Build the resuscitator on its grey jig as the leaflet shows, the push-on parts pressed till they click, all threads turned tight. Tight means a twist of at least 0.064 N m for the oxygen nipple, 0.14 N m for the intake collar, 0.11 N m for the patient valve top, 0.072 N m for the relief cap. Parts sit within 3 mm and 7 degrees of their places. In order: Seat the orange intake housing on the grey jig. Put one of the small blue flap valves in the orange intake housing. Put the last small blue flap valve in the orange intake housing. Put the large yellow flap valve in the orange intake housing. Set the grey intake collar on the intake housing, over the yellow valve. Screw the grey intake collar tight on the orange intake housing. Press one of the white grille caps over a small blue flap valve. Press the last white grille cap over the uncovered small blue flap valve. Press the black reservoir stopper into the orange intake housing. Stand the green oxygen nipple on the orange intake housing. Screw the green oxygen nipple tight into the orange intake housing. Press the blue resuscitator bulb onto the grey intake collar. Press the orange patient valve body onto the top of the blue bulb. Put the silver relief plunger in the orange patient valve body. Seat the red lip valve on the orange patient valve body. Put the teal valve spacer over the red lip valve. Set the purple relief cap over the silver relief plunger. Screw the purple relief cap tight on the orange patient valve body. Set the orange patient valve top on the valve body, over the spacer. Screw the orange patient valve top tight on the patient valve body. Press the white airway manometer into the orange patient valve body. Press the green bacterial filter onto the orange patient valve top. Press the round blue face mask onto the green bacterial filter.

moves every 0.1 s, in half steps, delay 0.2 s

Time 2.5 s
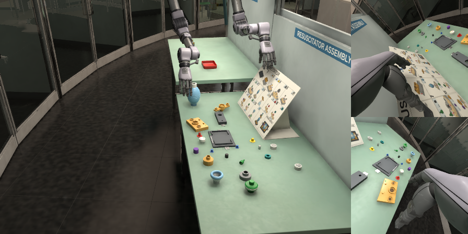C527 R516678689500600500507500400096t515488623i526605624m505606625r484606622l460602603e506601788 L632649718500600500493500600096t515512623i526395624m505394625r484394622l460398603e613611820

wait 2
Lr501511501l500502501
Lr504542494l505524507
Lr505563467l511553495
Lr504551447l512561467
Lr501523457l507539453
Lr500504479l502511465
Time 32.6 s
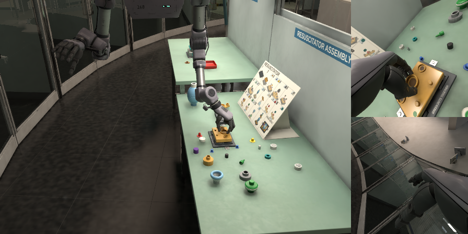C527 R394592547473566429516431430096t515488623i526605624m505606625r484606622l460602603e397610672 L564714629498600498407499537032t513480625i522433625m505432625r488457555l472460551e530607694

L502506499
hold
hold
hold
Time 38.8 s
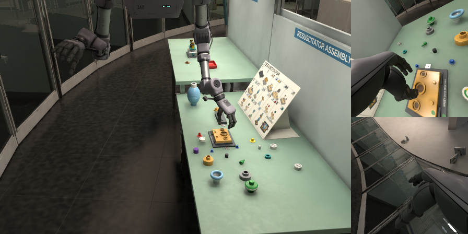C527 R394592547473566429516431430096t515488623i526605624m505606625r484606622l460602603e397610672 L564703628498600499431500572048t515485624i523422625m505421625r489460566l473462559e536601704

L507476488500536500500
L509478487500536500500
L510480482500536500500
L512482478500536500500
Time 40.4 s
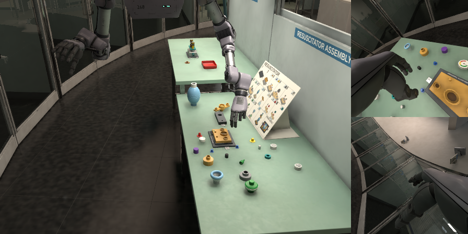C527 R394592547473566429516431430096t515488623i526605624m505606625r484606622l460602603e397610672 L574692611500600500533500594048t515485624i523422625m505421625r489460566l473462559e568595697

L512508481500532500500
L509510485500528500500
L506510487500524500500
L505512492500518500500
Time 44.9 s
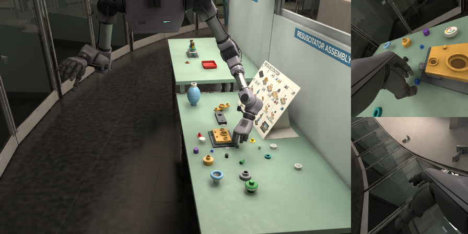C527 R394610547473566429516431430096t515488623i526605624m505606625r484606622l460602603e397628672 L580721606500600500565500576030t515477624i522434625m505431625r489460566l473462559e573618678

L498510501t500496500i500503500m500504500
L500508500t500496500i500505500m500504500
Lt500496500m500504500
Lt500496500i500504500m500504500
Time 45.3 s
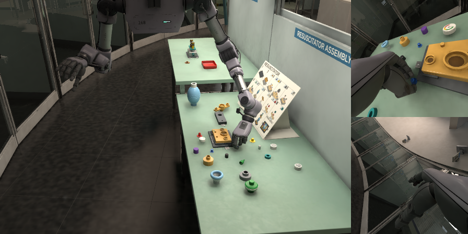C527 R394610547473566429516431430096t515488623i526605624m505606625r484606622l460602603e397628672 L579724607500600500565500576021t515473624i522438625m505436625r489460566l473462559e571620676

Lt500496500i500505500m500504500
Lt500496500i500505500m500504500
Lt500496500i500505500m500505500
Lt500501500i500500499m500505500
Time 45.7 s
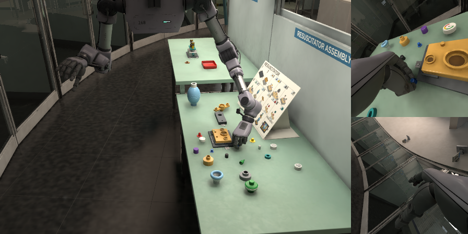C527 R394610547473566429516431430096t515488623i526605624m505606625r484606622l460602603e397628672 L579724607500600500565500576011t515468624i521444626m505441625r489460566l473462559e571620675

Li500500499m500505500
Lm500505500
Lt501494499i500503499m500500499
Lt501489498i499506499m500501499r500500498l500500498
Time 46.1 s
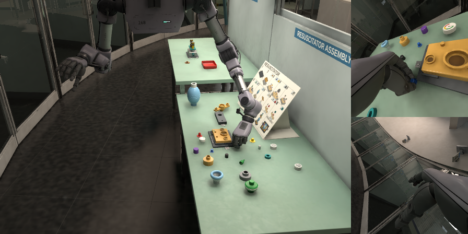C527 R394610547473566429516431430096t515488623i526605624m505606625r484606622l460602603e397628672 L579724607500600500565500576009t515469624i521444625m505447625r489460566l473462559e571620676

Lt501485496i499508498m500502498r500500497
Lt501488496i499509497m500503498l500500497
L501498502i499511496m500503498r500500497
L501496502t503490497i499512496r500500497l500500498
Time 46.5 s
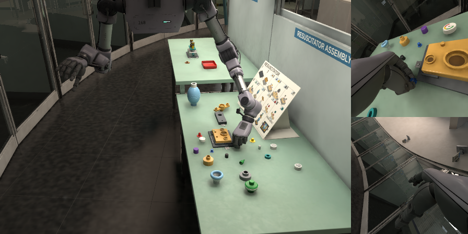C527 R394610547473566429516431430096t515488623i526605624m505606625r484606622l460602603e397628672 L579724606500600500565500576003t514465624i521444626m505449624r489460564l473462558e571620675

L500482500l500500498
L498464501m500501500r500500497l500500498
L486454511
L469452522r500499497l500499498
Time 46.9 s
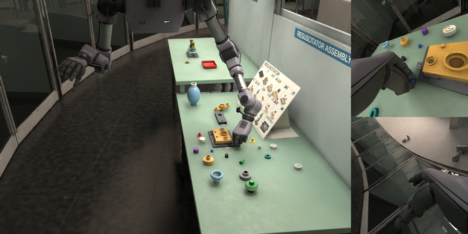C527 R394610547473565429516431430096t515488623i526605624m505606625r484606622l460602603e397628672 L579721607500600500565500576002t514465624i521444626m505451622r489460560l473462555e572619677

L453460530
L447474536
L450486534r500499499l500499498
L461498527
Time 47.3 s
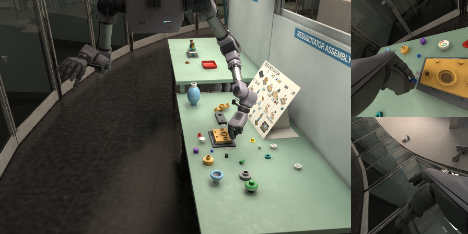C527 R394610547473566429516431430096t515488623i526605624m505606625r484606622l460602603e397628672 L571712612500600500565499576002t514465624i521444626m505452622r488459557l473461553e574614689

L476508515
L490516506t504489497r500499499l500499499
L498514501
hold
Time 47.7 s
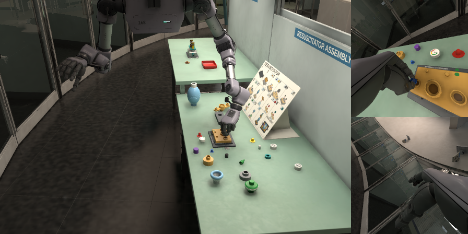C527 R394610547473566429516431430096t515488623i526605624m505606625r484606622l460602603e397628672 L564712617500600500565500576002t514465624i521444626m505452622r488458557l472461551e569613696

hold
hold
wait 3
L501502497507500496500
L501506494515498490500
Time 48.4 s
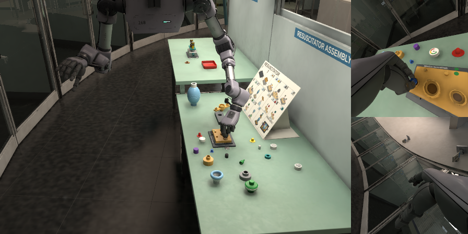C527 R394610547473566429516431430096t515488623i526605624m505606625r484606622l460602603e397628672 L564713617500600500565500576002t515465624i521444626m505452622r488458556l472460550e568614695

L498506494513498491500
L499506498508500495500
L499504498
L496502493500500500500
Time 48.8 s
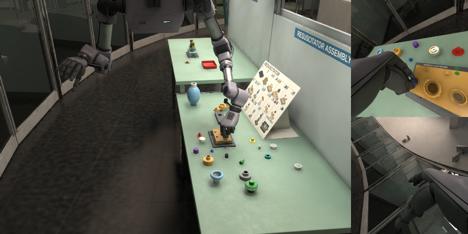C527 R394610547473565429516431430096t515488623i526605624m505606625r484606622l460602603e397628672 L564714616505600508564491576002t515465624i521444626m505452622r488458556l472460550e565617694

L496502498494500506500
L502502503488500510500
L503502505486500511500
L505502504486500511500
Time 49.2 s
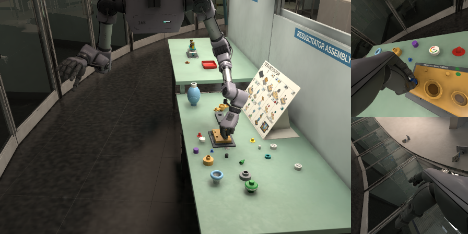C527 R394610547473565429516431430096t515488623i526605624m505606625r484606622l460602603e397628672 L564715616504600508565492576002t515466624i521445626m505452622r488457556l472460550e564618693

L504502502491500508500
L504500502
hold
hold
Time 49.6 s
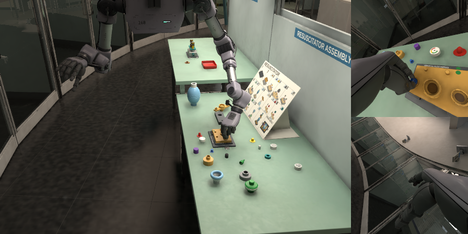C527 R394610547473566429516431430096t515488623i526605624m505606625r484606622l460602603e397628672 L564715617497600498565503576002t515466624i521445626m505452622r488457556l472460550e569615693

Lt501492498i499509497
Lt500497499i500503499
Lt500501500i500499500
Lm500499500
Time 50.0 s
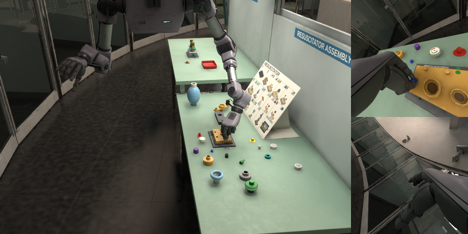C527 R394610547473566429516431430096t515488623i526605624m505606625r484606622l460602603e397628672 L564715617496600498565504576002t515466624i521445626m505452622r488458556l472460550e570615693

Lt501501500m500498500
Lt501501500i500499500
Lt500503500i500497500m500496501
Lt500506500i501492499m500490501r500501503l500501503
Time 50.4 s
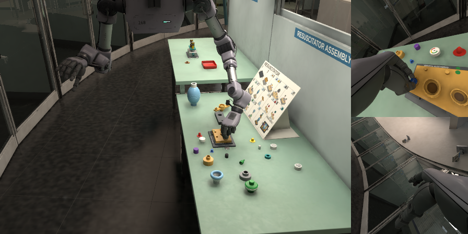C527 R394610547473566429516431430096t515488623i526605624m505606625r484606622l460602603e397628672 L565715617496600498565504576005t515467624i521443626m505451622r488458556l472460550e570615693

Lt500509500i501489499m500485502r500502506l500501504
Lm500486502r500502508l500501504
Lt500503500l500501505
Li500499500m500496501r500500504l500501504
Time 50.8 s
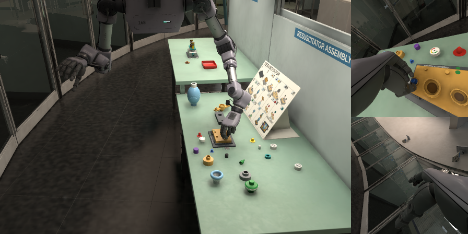C527 R394610547473566429516431430096t515488623i526605624m505606625r484606622l460602603e397628672 L565715617496600498565504576019t515473624i522436626m505441623r488459559l472461553e570615693

Lt500498500l500501504
L500496500r500500502
L500490500t500499500
L500478500
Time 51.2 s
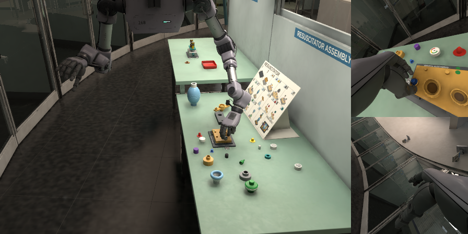C527 R394610547473566429516431430096t515488623i526605624m505606625r484606622l460602603e397628672 L565715617496600498565504576029t515476624i522431625m505432625r489460565l473462558e570615693

L496468498
L483474480
L466488462501500497500
L452504447
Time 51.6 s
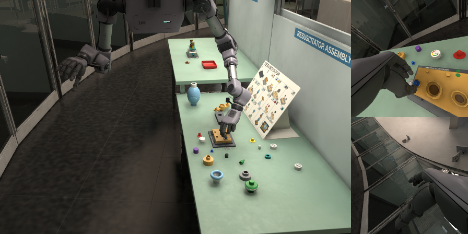C527 R394610547473566429516431430096t515488623i526605624m505606625r484606622l460602603e397628672 L564711616496600498565504576028t515475624i522432625m505432625r489460566l473462559e571612695

L447516443501500497500
L451520446
L457520451501500497500
L465520460
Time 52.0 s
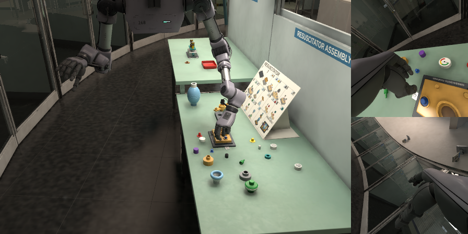C527 R394610547473565429516431430096t515488623i526605624m505606625r484606622l460602603e397628672 L555711606498600499565502576028t515475624i522432625m505432625r489460566l473462559e560620691

L472520471502500499500
L484520482
L491518489
L497510495499500498500
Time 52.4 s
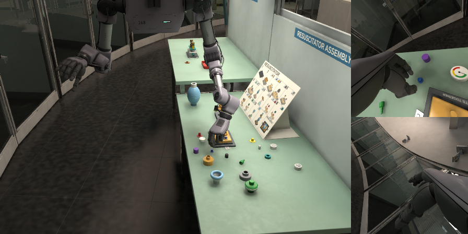C527 R394610547473565429516431430096t515488623i526605624m505606625r484606622l460602603e397628672 L547715598499600500565501576028t515475624i522432625m505432625r489460566l473462559e550627682

hold
hold
hold
hold
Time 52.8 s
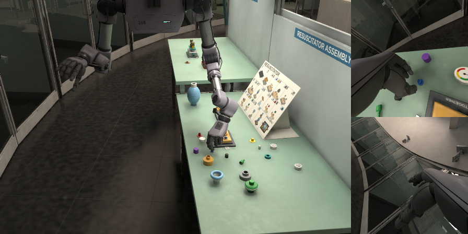C527 R394610547473566429516431430096t515488623i526605624m505606625r484606622l460602603e397628672 L546718596500600500565500576028t515475624i522432625m505432625r489460566l473462559e548628680

hold
L496512505t500497500i500504500m500504500
L491524508t500495500i500505500m500505500
L491526508i499505500m500505500
L494522506502500499500t500495500i499506500m500505500
L498516504t500496500i499506500m500505500
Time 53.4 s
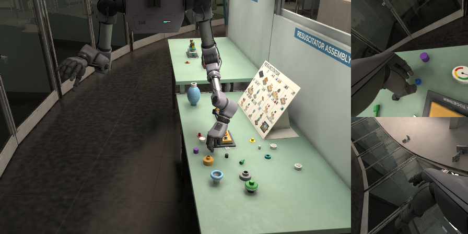C527 R394610547473566429516431430096t515488623i526605624m505606625r484606622l460602603e397628672 L545720597500600500565500576023t515473624i522435625m505435625r489460566l473462559e546629679

L498510501t500496500i499506500m500505500
Lt500496500i499506500m500505500
Lt500496500i499506500m500505500
Lt500501500i500501500m500505500
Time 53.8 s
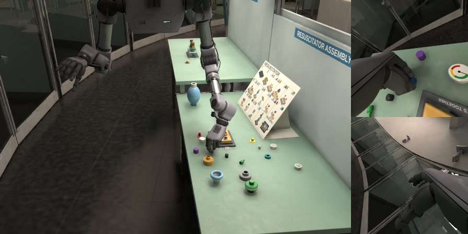C527 R394610547473565429516431430096t515488623i526605624m505606625r484606622l460602603e397628672 L544724598500600500565500576011t515467624i521441626m505441625r489460566l473462559e545629678

L500502500t500498500i500502499
Lt501493498i500505498m500501499r500500499
Lt501487497i499508498m500502498r500500497l500500498
L500498500t502485495i499509497m500503497
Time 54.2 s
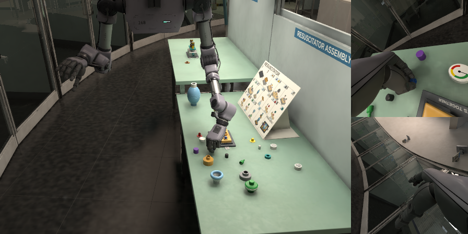C527 R394610547473566429516431430096t515488623i526605624m505606625r484606622l460602603e397628672 L544724598500600500565500576007t515467625i521444626m505447625r489460566l473462559e545629678

L500492500r500500497l500500497
L501476502500502500500t502487496i499512496m500504499r500500497
L504458507500504500500t502490497i499511496m500502500l500500498
L512454530500506500500t502492498m500501500r500500497l500500498
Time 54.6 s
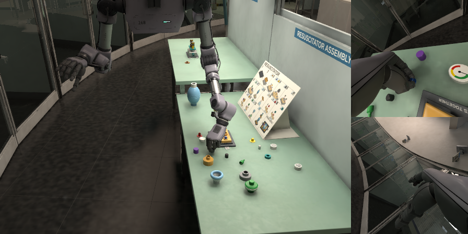C527 R394610547473566429516431430096t515488623i526605624m505606625r484606622l460602603e397628672 L544723598500600500565500576003t515464624i521443626m505448623r489460563l473462557e545629678

L525460558500510500500t502490497l500500498
L534470583500514500500t502488496m500501499r500499497l500499498
L539480594501516502500t502487496m500502499r500499497l500499498
L540484600501516502500t502486495i499511496l500499498
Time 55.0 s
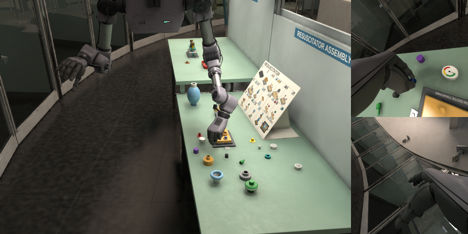C527 R394610547473566429516431430096t515488623i526605624m505606625r484606622l460602603e397628672 L547714604501600500569499573003t515465624i521444626m505449624r489460560l473462554e551625688

L541488597498516501500r500499498l500499498
L538490590500514500500t503489497m500501500
L533492578500512500500t503491497i499510496r500499499l500499499
L526498564501510502500i499510497
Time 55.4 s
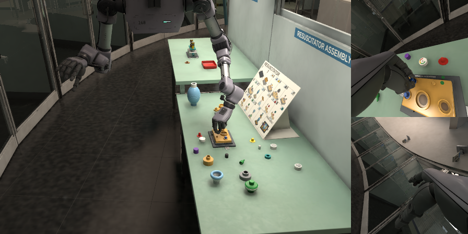C527 R394610547473566429516431430096t515488623i526605624m505606625r484606622l460602603e397628672 L556710625500600500577500564002t514464624i521444626m505449624r488458557l472461552e566612701

L520508546501508502500r500499500
L512516526500506500500t502490497m500499500
L505520511500504500500
L499514503
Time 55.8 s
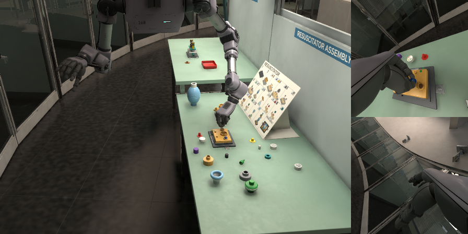C527 R394610547473566429516431430096t515488623i526605624m505606625r484606622l460602603e397628672 L562710640500600500582500557003t515464624i521444627m505449624r488457556l472460551e575602706

hold
hold
hold
hold
